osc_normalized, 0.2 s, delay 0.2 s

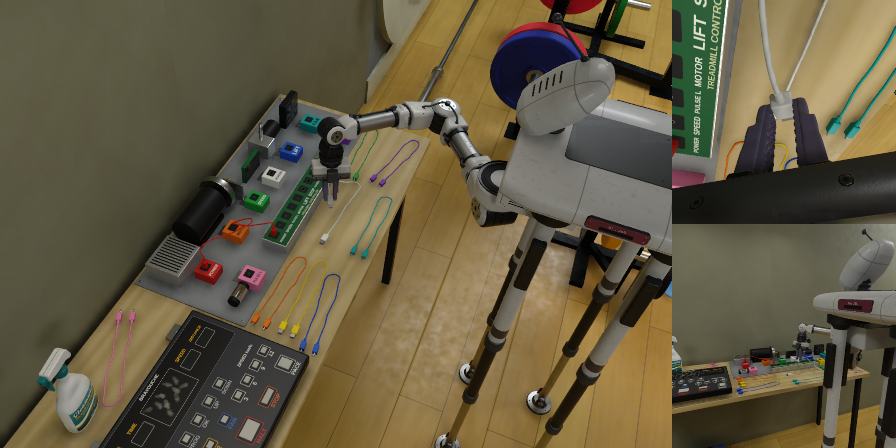R 712 10 964, -9 17 -98, -85 -52 -1, 17. Base. Camera 209 1309 2415, 23 -62 -75, -92 -39 4

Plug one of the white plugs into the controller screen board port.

[0.038, -0.115, 0.040, -0.172, -0.214, 0.303, 1.00, 0.000, 0.000, 0.000]
